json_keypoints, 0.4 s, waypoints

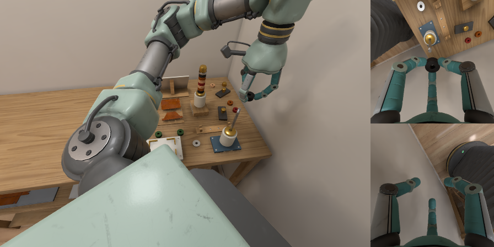R 124 -491 114, 0 0 -100, 0 100 0, 56, tips 0 -36 147, 31 18 147, -31 18 147. L 421 202 279, 4 -1 -100, 42 91 0, 26, tips 0 22 146, 18 -11 146, -18 -10 146. Base. Head 52 51. Camera 69 59 544, 39 50 -77, 79 -61 0
{"right": {"points": [123.9, -490.4, 234.4, 123.8, -528.5, 114.5, 123.7, -452.6, 114.4], "thumb": [0.0, -36.0, 146.5], "index": [31.2, 17.9, 146.6], "middle": [-31.2, 17.9, 146.6]}, "left": {"points": [416.1, 203.2, 398.9, 430.7, 222.3, 279.1, 411.2, 180.7, 278.9], "thumb": [0.0, 21.6, 146.0], "index": [18.0, -10.6, 146.0], "middle": [-17.8, -10.1, 146.1]}, "base": [0.0, 0.0, 0.000], "head": [0.909, 0.884]}

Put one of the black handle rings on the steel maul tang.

{"right": {"points": [124.9, -490.6, 234.4, 124.7, -528.2, 114.3, 124.7, -452.7, 114.4], "thumb": [0.0, -36.1, 145.8], "index": [31.6, 17.6, 146.8], "middle": [-31.6, 17.6, 146.7]}, "left": {"points": [412.2, 205.7, 392.3, 421.8, 217.8, 272.3, 408.5, 189.6, 272.4], "thumb": [0.0, 8.6, 140.8], "index": [1.8, 0.0, 137.0], "middle": [-0.7, -0.8, 136.8]}, "base": [-0.5, 0.4, 0.000], "head": [0.899, 0.881]}
